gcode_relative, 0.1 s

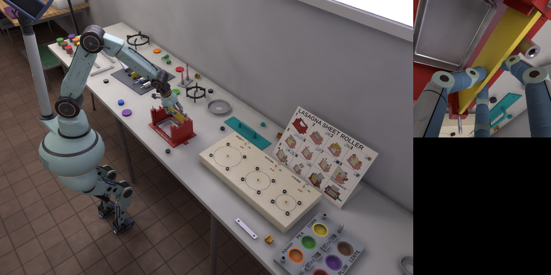R 396 -307 116, 28 -4 -96, 95 -9 28, 23, tips 0 -3 144, 24 14 151, -24 14 151. Base. Camera -470 -1411 1250, 51 51 -69, 70 -71 0

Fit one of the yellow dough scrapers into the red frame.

G91 G1 X0.0 Y0.0 Z0.0 A0.0 B0.0 C0.0 S8.1
